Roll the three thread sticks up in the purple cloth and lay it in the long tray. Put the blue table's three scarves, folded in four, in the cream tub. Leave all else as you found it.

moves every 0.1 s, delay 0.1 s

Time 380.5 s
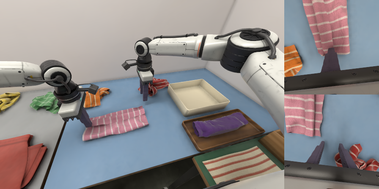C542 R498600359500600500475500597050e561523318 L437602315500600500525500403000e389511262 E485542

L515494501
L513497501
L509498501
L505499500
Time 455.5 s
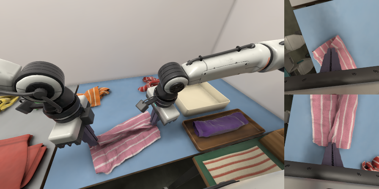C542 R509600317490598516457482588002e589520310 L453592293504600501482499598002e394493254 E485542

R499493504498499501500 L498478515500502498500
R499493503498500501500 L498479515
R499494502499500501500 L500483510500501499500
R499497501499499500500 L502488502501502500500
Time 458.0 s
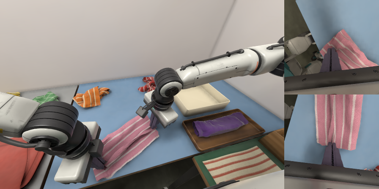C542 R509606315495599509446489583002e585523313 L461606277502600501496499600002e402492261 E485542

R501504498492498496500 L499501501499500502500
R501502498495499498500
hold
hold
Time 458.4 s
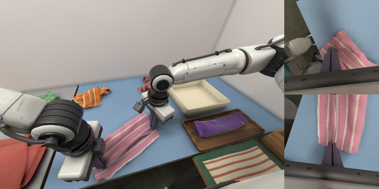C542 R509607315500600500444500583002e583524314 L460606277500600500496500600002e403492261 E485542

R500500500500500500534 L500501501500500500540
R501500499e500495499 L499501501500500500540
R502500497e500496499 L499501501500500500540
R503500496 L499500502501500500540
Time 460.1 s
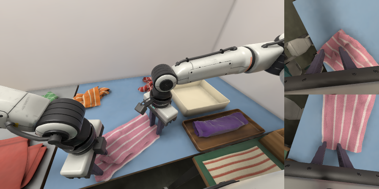C542 R511605312501600500445500584036e584522313 L461607279500600500499500600050e404493262 E485542

R500491500500506500500 L504501492500501500500
R499491500500506500500 L502501490
R500492501500506500500 L502500490
R500493500499507500500 L502500491e506493497
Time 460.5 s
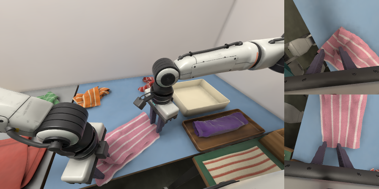C542 R511600312500600500453499588036e585520312 L463607275500600500501500600050e406492263 E485542

R500494500499507500500 L501500491499501500500e509489496
R500495500500506500500 L501500492e506493498
R500497499500506500500 L501501494499502499500e500499499
R500498499500506500500 L500501494498502499500e498502500
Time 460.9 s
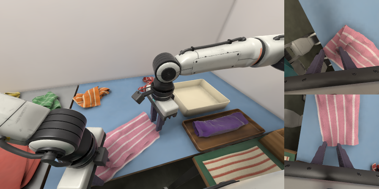C542 R511598312500600500462500593036e586518311 L464607272500600500503500600050e408489262 E485542

R500498499500507500500 L500501494498502499500
R500498499500507500500 L501501494498502499500
R500498499500506500500 L500501494498502500500
R501498499500506500500 L500500495498502500500
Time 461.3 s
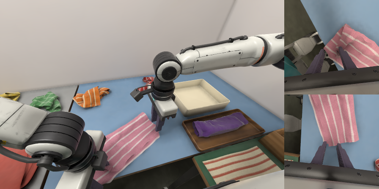C542 R511597311500600500471500596036e586518311 L464607269502600497506503600050e407490262 E485542

R501498499500506500500 L501500495498502500500
R500498500500506500500 L501501495498502499500
R500498500500507499500 L501500495499503499500
R500498499500507499500 L500497496
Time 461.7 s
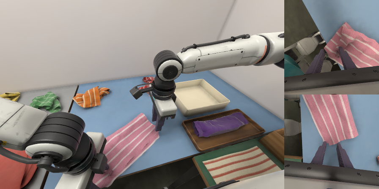C542 R511596311499600500480500598036e586517311 L464607267502600494509506599050e407491262 E485542

R500499499500506500500e499496499 L500493499500502500500
R500499499500506500500 L500492500499502500500
R500499499500506500500 L500492500500502500500
R501499499500507500500 L500492500500502500500
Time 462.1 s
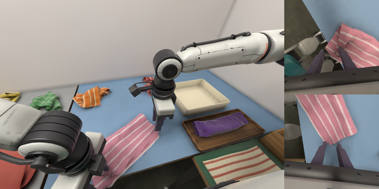C542 R511595311500600500492500600036e585516311 L464605266502600493512507599050e405490260 E485542

R501499499500507500500 L500492500500503500500
R500499499500506500500 L500492500
R500499499500506500500 L500493500500502500500
R500499499500506500500 L500493500500502500500
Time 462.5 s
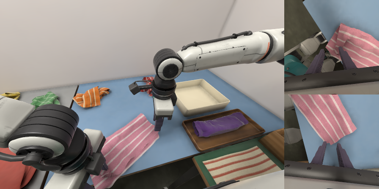C542 R512595310500600500502500600036e586515310 L464601266502600493516506599050e403489258 E485542

R500499500500505500500 L500494500500502500500
R500499500500503500500 L500496500
R500500500500502500500 L500497500
hold
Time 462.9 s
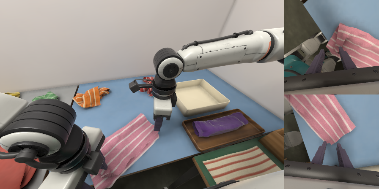C542 R512595310500600500508500600036e586515310 L464599266502600494518506598050e402489257 E485542

hold
hold
R500504499500501500500 L501502501
R499508498500502500500 L501504501500499500500
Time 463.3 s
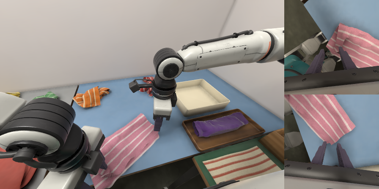C542 R512595310500600500510500600036e586516310 L464599266502600494518506598050e403489257 E485542

R498514497500502500500 L502506501500497500500
R497518496500503500500 L503507502500497500500
R497519497500504500500e494505504 L503508502500497500500
R497518497500503500500e495505504 L503508502499496500500
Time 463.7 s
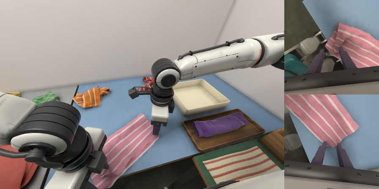C542 R511602309500600500514500599036e584518312 L465601267502600493515506599050e404489259 E485542

R498514497500502500500e496505503 L503507502500497500500
R498510498500502501500e498503501 L502505501500498500500
R499505499
R500501500500500500500
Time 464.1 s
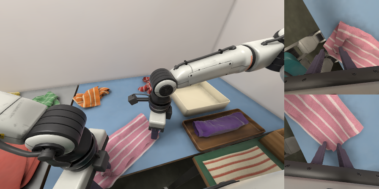C542 R510607308500600500517500599036e582519313 L466604267502600493510507599050e406490261 E485542

hold
R500500500
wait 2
R500501500
hold
R500501500
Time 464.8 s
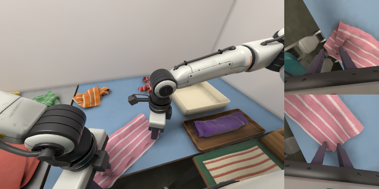C542 R510607308500600500517500599036e582519313 L466604267502600493510507599050e406490261 E485542

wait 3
L500500500500500500497
R500501500
hold
R500501500
L500500500500500500497
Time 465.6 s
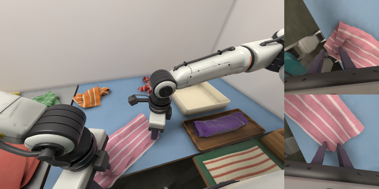C542 R510608308500600500517500599036e582520313 L466604267502600493510507599047e406490261 E485542

R500501500
L500500500500500500497
R500501500
L500500500500500500497
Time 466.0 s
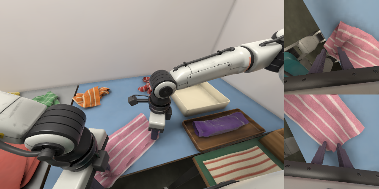C542 R510608308500600500517500599036e582520313 L466604267502600493510507599041e406490261 E485542

R500501500
L500500500500500500497
hold
R500502500 L500500500500500500497
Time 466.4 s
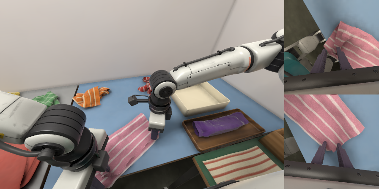C542 R510608308500600500517500599036e582520313 L466604267502600493510507599035e406490261 E485542

hold
R500501500 L500500500500500500497
hold
L500500500500500500497
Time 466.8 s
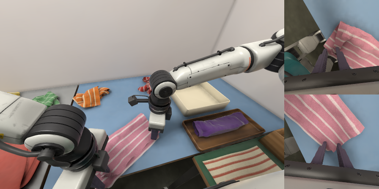C542 R510608308500600500517500599036e582520313 L466604267502600493510507599029e406490261 E485542

hold
L500500501500500500497
hold
L500500500500500500497
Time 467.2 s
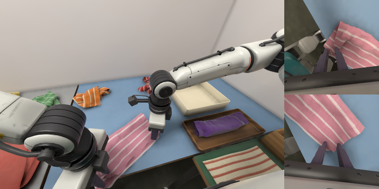C542 R510608308500600500517500599036e582520313 L466603268502600493510507599023e406490261 E485542

hold
L500500500500500500497
hold
L500500500500500500497
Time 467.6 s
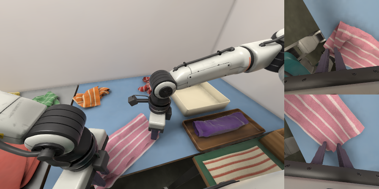C542 R510608308500600500517500599036e582520313 L466603268502600493510507599017e406490261 E485542

hold
L500500500500500500497
hold
L500500500500500500497
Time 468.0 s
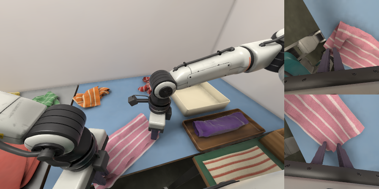C542 R510608308500600500517500599036e582520313 L466603267502600493510507599011e406490261 E485542

hold
L500500500500500500497
hold
hold
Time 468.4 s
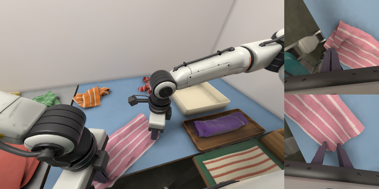C542 R510608308500600500517500599036e582520313 L466603267502600493510507599002e406490261 E485542

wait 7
L498501499500502500500
L496503497500504500500
L494504494500506499500
L492504492499508499500
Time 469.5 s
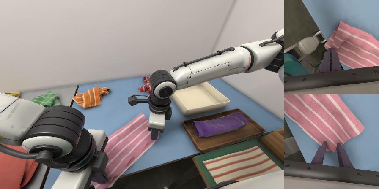C542 R510608308500600500517500599036e582520313 L465604266502600493515507599002e405491261 E485542

L491505492499509500500
L492505492499509500500
L493504493500507499500
L495503494500505500500
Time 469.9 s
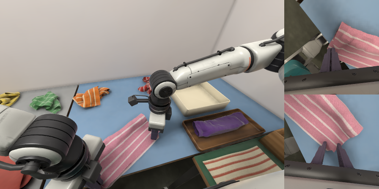C542 R510608308500600500517500599036e582520313 L462606263502600492528507596002e401492260 E485542

L497501497
hold
L499500499499500500500
hold
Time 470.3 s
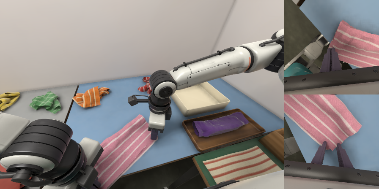C542 R510608308500600500517500599036e582520313 L461607262502600492531507595002e401493260 E485542

hold
R501502501 L500500499500500500540
hold
R501501501
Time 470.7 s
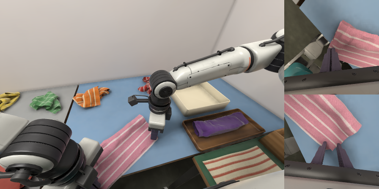C542 R510608308499600500517500599036e582520313 L461607262503600492531507595002e401493260 E485542

hold
hold
hold
hold
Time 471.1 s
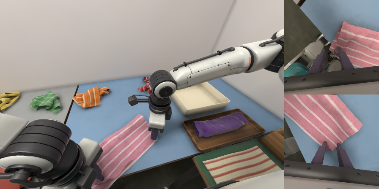C542 R510608308500600500517500599036e582520313 L461607262502600492531507595042e401493260 E485542

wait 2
R500495500500500500508 L500494501
R500488499500501500500 L500487502500500500503
R497484496500503500500 L501484506500502500503
R495484492500506500500 L502485511500504499503
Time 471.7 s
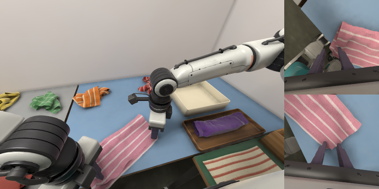C542 R510605307500600500518500598036e582518313 L461603262502600492531507595042e399491257 E485542

R493486489501510501500 L503487518500506498503
R490488485501513501500 L504490522500508498500
R488491483501515501500 L505492525500509498500
R487493482501515502500e485486500 L506494528500510497500
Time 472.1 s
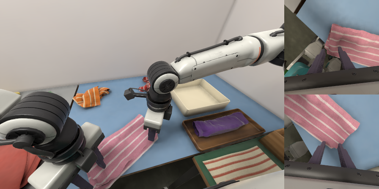C542 R506599302499600502534499594044e578514313 L462597271504600491541506591045e397494257 E485542

R485496480501514502500e481487501 L507497532500511497500
R483498479501514502500 L508500536500512497500
R482500478500515502500 L508502540501513497500
R482501477500515502500 L509502541502513497500
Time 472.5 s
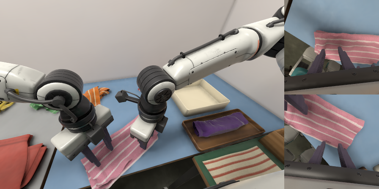C542 R500597294497600504552498585044e571510313 L465596284507599490555505584045e398498262 E485542

R484501479500513502500 L509502537502511498500
R486501482500511502500 L507502531501510498500
R489501486500509502500 L505502524501508498500
R492501491500506501500 L503501517501505499500
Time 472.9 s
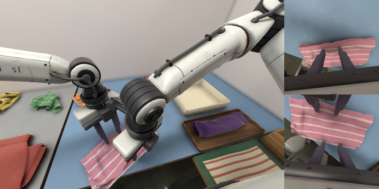C542 R493598285495600506568499573044e560507313 L468597300509599489569502572045e403505270 E485542

R496500495 L502500509
R499500499
hold
hold
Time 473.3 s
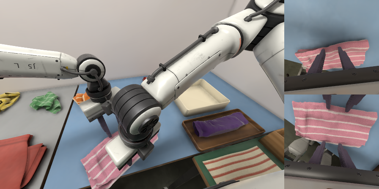C542 R491598282494600506572500569044e556507313 L469598305509599489572501569045e404507272 E485542

R500503500 L500503499
R499506500 L500507498
R499510500 L500511498501500500500
R499514500 L500513498
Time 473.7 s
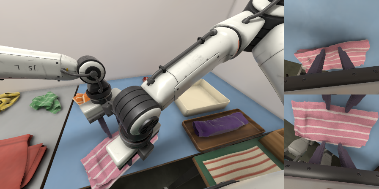C542 R491599282494600506572500569044e556507314 L469599304509599490572501569045e404507272 E485542

R498515500 L501514497
R498514501499500500500 L501514497501500500500
R499511501 L501511498e503500502
R499508500 L500508499500500500497
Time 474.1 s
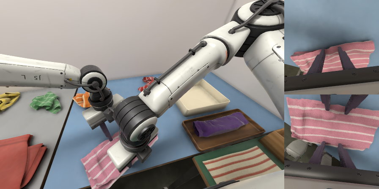C542 R490606282495600505572500569044e554511315 L470605303509599491572500569045e404509273 E485542

hold
hold
L500500500501500500496
hold
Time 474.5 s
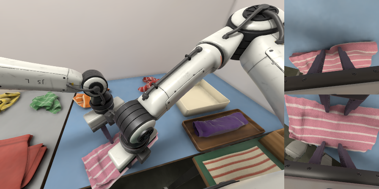C542 R490608282495600505572500569044e553513315 L470607303509599491572499569041e405509273 E485542

L500500500500500500503
hold
L500500500
hold
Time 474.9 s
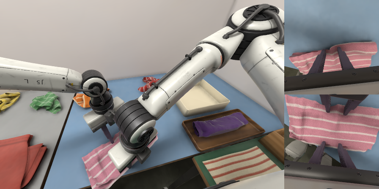C542 R490608282495600505572501569044e553513315 L470607303509599492572499569041e405509273 E485542

hold
R500501500
R500502500 L500502500
R500502500
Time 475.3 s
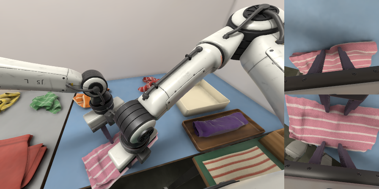C542 R490608282495600505572500569044e553513315 L470607303509599492572499569044e405509273 E485542

R499502500
R499502500 L500501500
hold
hold
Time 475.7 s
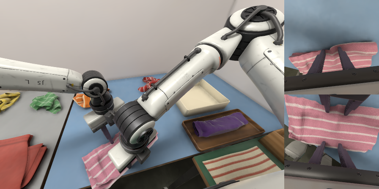C542 R489609282495600505572500569044e552513316 L470608303509599492572499569044e405510273 E485542

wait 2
R500501500500500500497 L500500500500500500497
R500502500 L500501500
L500502500
hold
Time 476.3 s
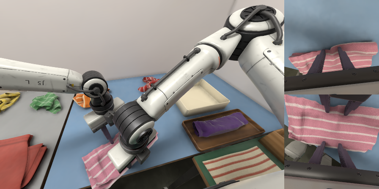C542 R489609282495600505572500569044e552513316 L470608303509599492572499569044e405510273 E485542

L500502500
R500502500500500500497 L500502500500500500497
L500503500
R500502500499500500497 L500503500500500500497
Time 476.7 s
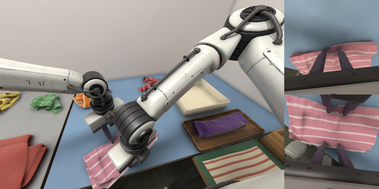C542 R489609283495600506572500569039e552513316 L470608303509599492572499569038e405510274 E485542

hold
R500502500500500500497 L500502499499500500497
hold
R500502500500500501497 L500503500500500500497
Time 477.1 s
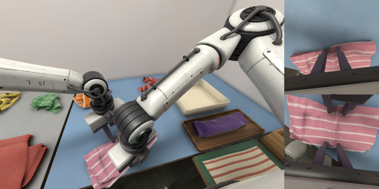C542 R489609283495600505572500569033e552513316 L470608303509599492572499569033e405510274 E485542

hold
R500502500500500500497 L499503499500500500497
hold
R500503499499500500497 L499502499499500500497
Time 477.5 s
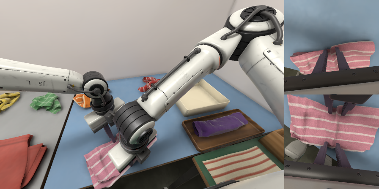C542 R489609283495600506572500569028e552513316 L470608303509599492572499569028e405510273 E485542

hold
R500502499499500500497 L500503500500500500497
hold
R500502500500500500497 L500503499499500501497
